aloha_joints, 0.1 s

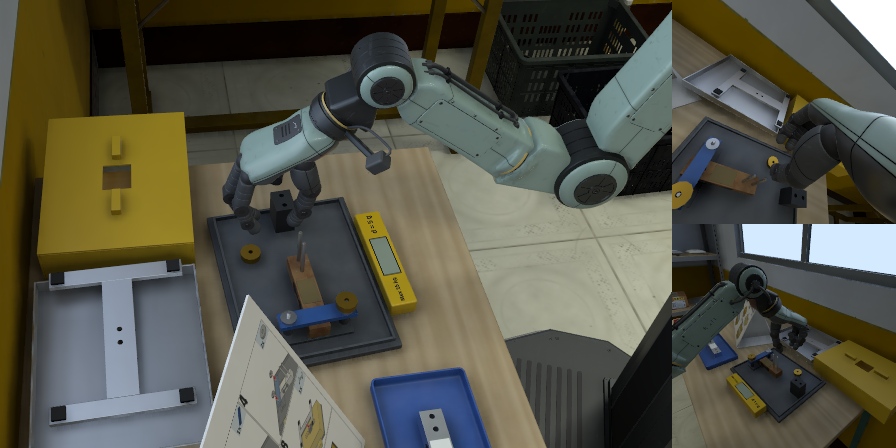R joints -18 15 110 -1 -88 1, 613 195 134, 0 0 -100, 95 30 1, 34, tips 19 29 148, 31 83 150, 8 83 149, -13 48 78. Torso joints 668. Base. Camera 444 925 951, 8 -67 -74, -98 -20 8
[-0.320, 0.261, 1.920, -0.010, -1.530, 0.016, 0.30, 0.019, 0.029, 0.148, 0.031, 0.083, 0.150, 0.008, 0.083, 0.149, -0.013, 0.048, 0.078, 0.668, 0.000, 0.000, 0.000]

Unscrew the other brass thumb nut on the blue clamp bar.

[-0.419, 0.237, 1.987, -0.175, -1.595, 0.220, 0.30, 0.019, 0.029, 0.148, 0.031, 0.083, 0.149, 0.008, 0.083, 0.149, -0.013, 0.048, 0.080, 0.668, 0.000, 0.000, 0.000]
